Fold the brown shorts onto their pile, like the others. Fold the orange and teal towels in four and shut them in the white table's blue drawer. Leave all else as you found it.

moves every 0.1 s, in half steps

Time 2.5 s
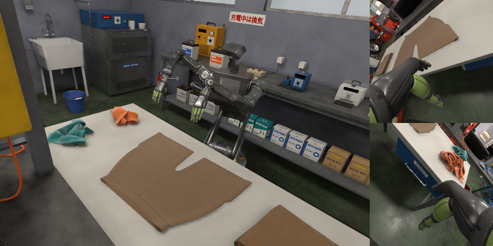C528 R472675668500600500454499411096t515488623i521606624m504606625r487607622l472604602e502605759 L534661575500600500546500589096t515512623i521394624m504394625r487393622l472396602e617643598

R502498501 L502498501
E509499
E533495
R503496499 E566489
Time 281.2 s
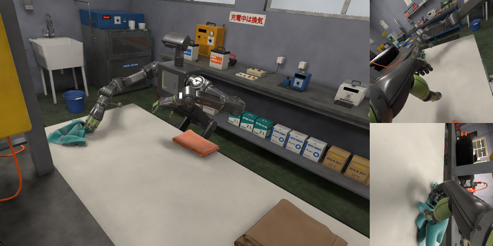C528 R379672543447584487524500403036t515522624i521573625m504574625r487575621l472576609e393645645 L483645545480595523594526477068t515494625i521412626m504412625r487411621l473411609e584625543

R496506501t500497500
R494508502m500501500
R494508502
R494508502r500498500l500499500
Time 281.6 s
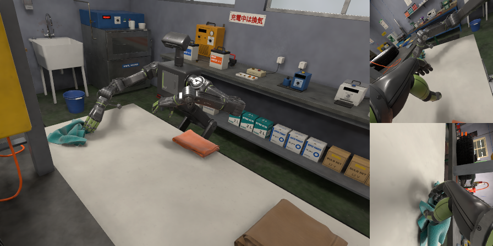C528 R378674542447584487524500403039t515520624i521574625m504574625r487575621l472576609e393646645 L483645545480595523594526477068t515494625i521412626m504412625r487411621l473411609e584625543

R494508502499500498500t500506500i500497500m500499500
R496506501t500501500i500499500
R493506501t500507499i500496500m500498500r500495500l500494500
R496508501t500498500i500501500m500499500r500500501l500499500
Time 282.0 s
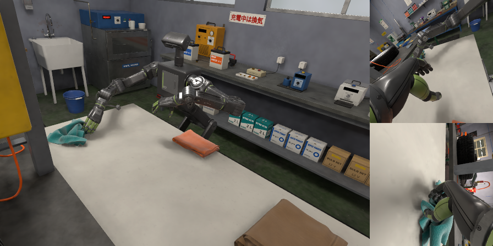C528 R377676542448584487524500403034t515523624i521571625m504573625r487572621l472574609e393647646 L483645545480595523594526477068t515494625i521412626m504412625r487411621l473411609e584625543

R496508501r500501500l500501500
R496506501t500497500i500501500
R494506502t500499500
R494508502
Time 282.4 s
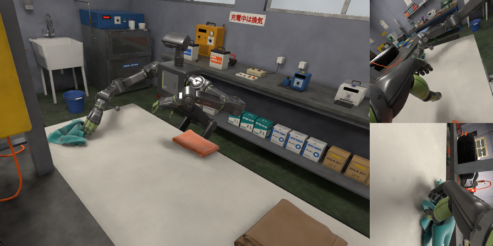C528 R376679542448584487524500403036t515521624i521572625m504572625r487573621l472575609e393648646 L483645545480595523594526477068t515494625i521412626m504412625r487411621l473411609e584625543

R496508501
R497506500
hold
hold
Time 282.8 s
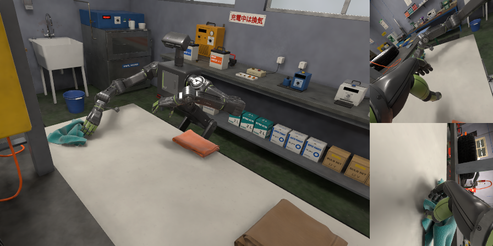C528 R375680541448584486524499403035t515521624i521571625m504572625r487573621l472575609e394648645 L483645546480595523594526477068t515494625i521412626m504412625r487411621l473411609e584625543

Rm500499500r500499500l500499500
Rt500505500i500498500r500494500l500494500
Rt501520496i500491498m500495499
Rt503534488i500482495m500491497
Rt503530488i500483495m500490497r500496500l500496500
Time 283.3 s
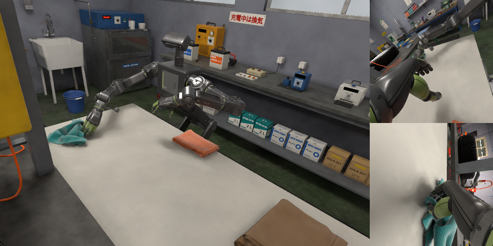C528 R375680541448584487524500403002t517545618i521560622m504565623r487567621l472569609e394648645 L483645545480595523594526477068t515494625i521412626m504412625r487411621l473411609e584626543

Rt503521490i500486496m500491498r500495500l500495500
R500496503t501510496i499491498m500496500r500495500l501495500
Rt501510496i499490498m500496500r500496500l501496500
Rt501508497r500496500l500496500
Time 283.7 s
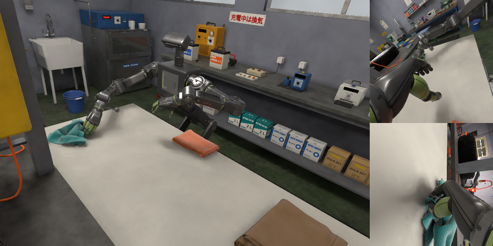C528 R375680541448584487524500403000t516545619i521560624m504561623r487561621l473563609e394648645 L483645545480595523594526477068t515494625i521412626m504412625r487411621l473411609e584626543

Rt501506499i500492498m500497500r500496500l500496500
R500498503t501506499i500492498m500497500
Rt501510496i500489497m500495499r500497500l500498500
Rt502520490i499483494m501492497r500497500l500498500
Rt503525485i499480491m501490496l500498500
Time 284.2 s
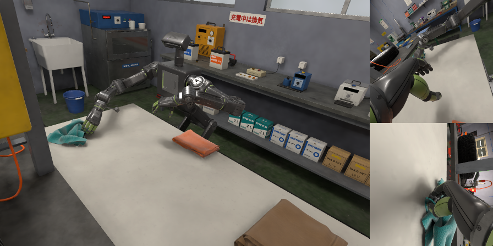C528 R375680541448584487524500403000t517545620i521559625m504559624r487556622l472558609e394648645 L483645545480595523594526477068t515494625i521412626m504412625r487411621l473411609e584626543

Rt504529483i499478490m501490496l500498500
Rt504529482i499477490m500489496r500499500
Rt504530482i499476490m500489495r500498500l500499500
Rt504524487i501479492m500490496l500498500
Rr500498500
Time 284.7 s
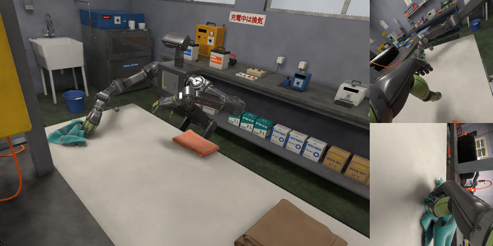C528 R375679541447584486524499403000t518545621i523559625m504558625r487554622l472556609e394648645 L483645546480595523594526477068t515494625i521412626m504412625r487411621l473411609e584626543

Rt503529484i496477490m501488495r500498500l500498500
Rt503532480i495475489m501487494
Rt503533480
R500502503i496475488m501486493r500499500l500499500
